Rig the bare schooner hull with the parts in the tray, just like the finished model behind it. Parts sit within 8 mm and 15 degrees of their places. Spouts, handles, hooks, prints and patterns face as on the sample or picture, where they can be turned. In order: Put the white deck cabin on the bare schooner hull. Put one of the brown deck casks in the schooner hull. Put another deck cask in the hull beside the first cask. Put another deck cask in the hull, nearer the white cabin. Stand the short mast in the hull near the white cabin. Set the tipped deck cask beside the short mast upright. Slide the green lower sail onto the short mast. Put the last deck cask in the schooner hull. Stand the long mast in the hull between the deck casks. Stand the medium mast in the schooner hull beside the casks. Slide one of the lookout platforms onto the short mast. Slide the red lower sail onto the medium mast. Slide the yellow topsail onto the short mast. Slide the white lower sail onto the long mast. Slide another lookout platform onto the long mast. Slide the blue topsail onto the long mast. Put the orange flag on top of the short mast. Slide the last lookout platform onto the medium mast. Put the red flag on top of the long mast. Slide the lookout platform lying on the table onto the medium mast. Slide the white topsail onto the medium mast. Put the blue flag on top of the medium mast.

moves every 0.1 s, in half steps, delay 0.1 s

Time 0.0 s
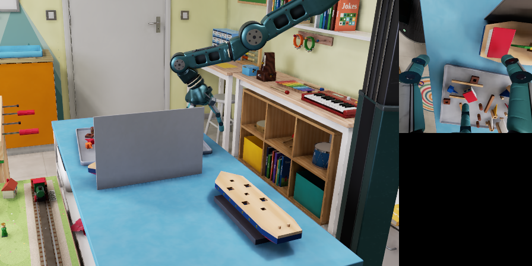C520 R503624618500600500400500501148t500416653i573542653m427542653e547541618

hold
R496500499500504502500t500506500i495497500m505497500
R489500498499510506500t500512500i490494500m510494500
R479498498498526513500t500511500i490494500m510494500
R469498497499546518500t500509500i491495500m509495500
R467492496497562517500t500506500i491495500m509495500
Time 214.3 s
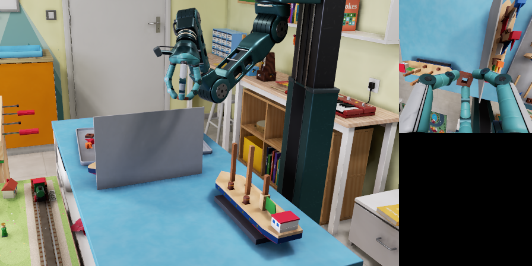C520 R491580561495598479499521598030t500478652i521512652m479512652e516586611

R578502413520494496500i486493494m514494494
R581508418520494496500i486493494m514494494
R584512424518494497500t500509497i486493494m514494494
R581514422514496498500i486493494m514494494
R576516417i486493494m514494494
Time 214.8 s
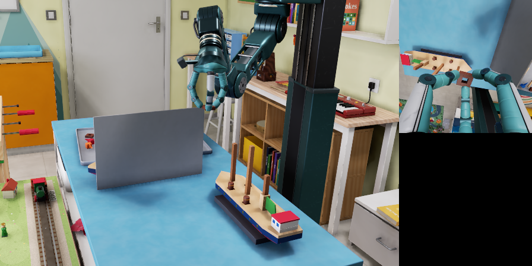C520 R511581539499600496494504600030t500478652i521512652m479512652e530577594

R574518415500498500500i486493494m514494494
R575522417i486494494m514494494
R575524419i486494494m514494494
R575526419i486494494m514494494
R573530420496498501500i486494494m514494494
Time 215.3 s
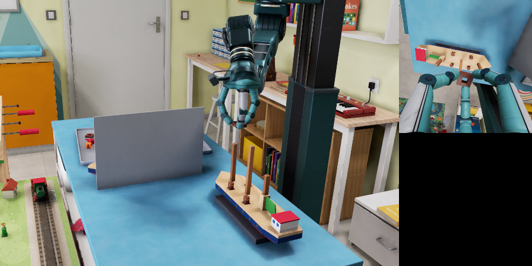C520 R533587516500600500492500600030t500478652i521512652m479512652e547569583

R568536425i486494494m514495494
R554538439i486494494m514495494
R534538463498500500500i486494494m514495494
R515530483i486494494m514495494
R503518495i485494494m514495494
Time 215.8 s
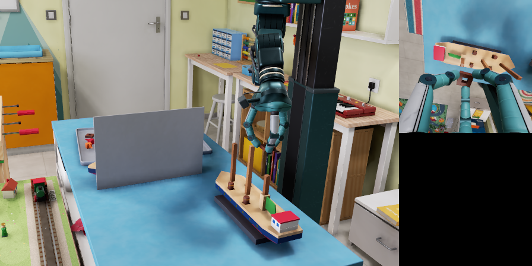C520 R546596501499600500491500600030t500478652i521512652m479512652e555564579

Ri485494494m514495494
R498500500i485494494m514495494
Ri485494494m514495494
R500508498i485494494m514495494
R500524498498498500500i485494494m514495494
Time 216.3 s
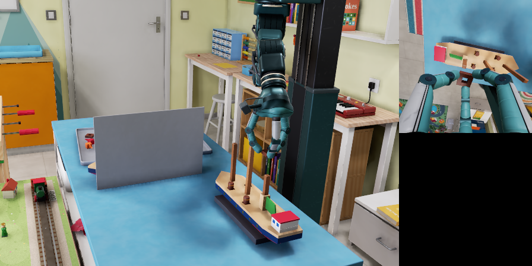C520 R547598501499600499491501600030t500478652i521512652m479512652e555565580

R500538498i485494494m514495494
R498540498500498500500i485494493m515495494
R497542496500498500500i485494493m515495494
R500542498i485494494m515495494
R500536500i485494494m515495494
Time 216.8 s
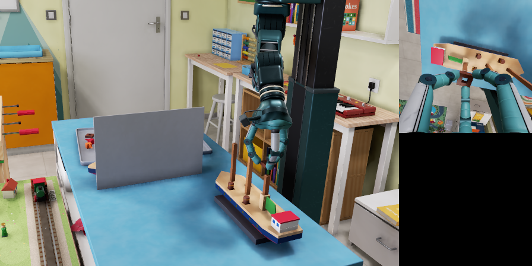C520 R546606500499600498490502599030t500478652i521512652m479512652e555568581

R500522500i485494494m515495494
R500514500i485494494m515495494
R500510500i485494494m515495494
R500510500i485494493m515496494
Ri485494493m515496494
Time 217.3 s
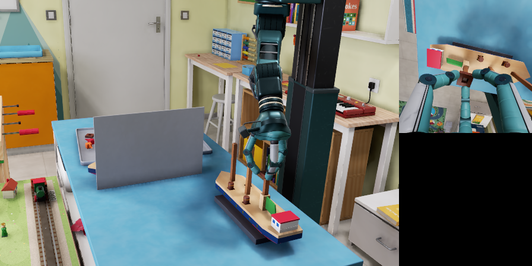C520 R546612500499600498489502599030t500478652i521512652m479512652e555571582

Ri485494493m515496494
Ri485494494m515496494
Ri485494494m515496494
Ri485494494m515496494
R500506500i485494493m515496494
R500540500500500498500i485494493m515496494
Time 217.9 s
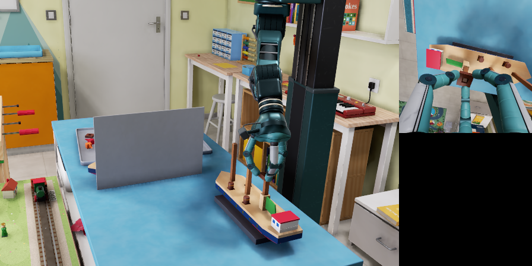C520 R546613500499600498489502599030t500478652i521512652m479512652e555571582

R500572500i485494493m515496494
R498566500i485494494m515496494
R498534500i485495494m515496494
R500510500i485495494m515496494
Rt500508496i485494493m515496494
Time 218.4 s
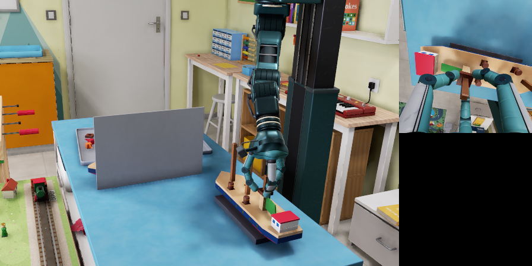C520 R546625500500600498489502599030t500478652i521512652m479512652e555574583

Ri485494493m515496494
Ri485494494m515496494
Ri485495494m515496494
Ri485495494m515496494
Rt500507497i488496495m512497495
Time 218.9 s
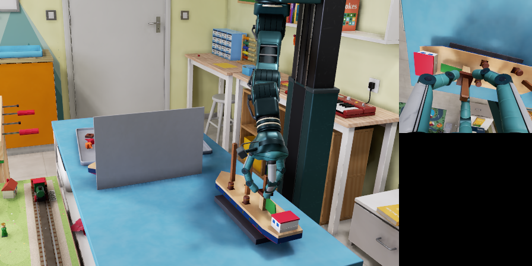C520 R546625500500600498490502599030t500478652i521512652m479512652e555574583

Rt500502499i495498498m505499498
Rt500499500i501500500m499500500
Rt500499500
Rt500498500i501501500m499501500
Rt500498500i502501500m498501500
Rt500497500i503502500m497502500
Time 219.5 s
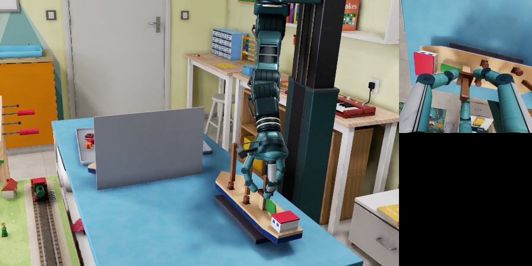C520 R546625500500600498490502599035t500475652i523513652m477513652e555574583

Rt500497500i502501500
Rt500497500
Rt500497500
R500498500
R500486500i501500500
R500470500
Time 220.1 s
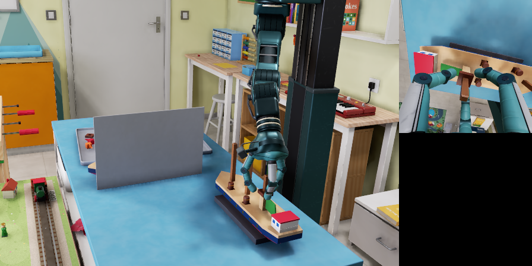C520 R546625500500600498490502599042t500470652i525515652m474515652e555574583

R500442500
R496420503
R476414514498500500500
R448424530
R424438542500502500500
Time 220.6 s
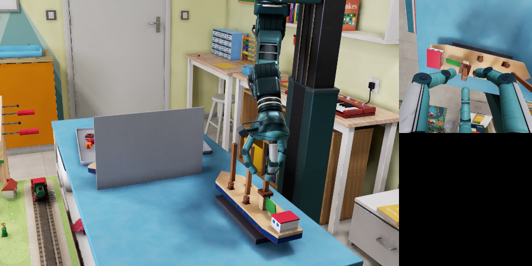C520 R545610501500600497490503599043t500470652i526515652m474515652e554571582

R413448548500502502500
R410458553500502502500
R410462553500502502500
R410462553
R408462551500502502500
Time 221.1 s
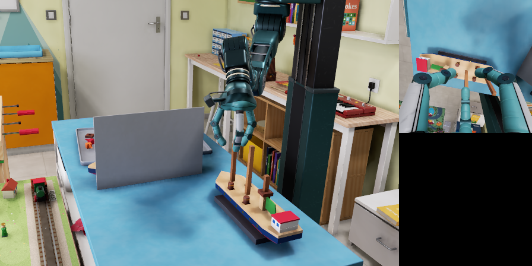C520 R523597513499600496491504600043t500470652i526515652m474515652e542573586

R408462551
R406464554500504500500
R408468555500504502500
R409468557
R411472561498502502500
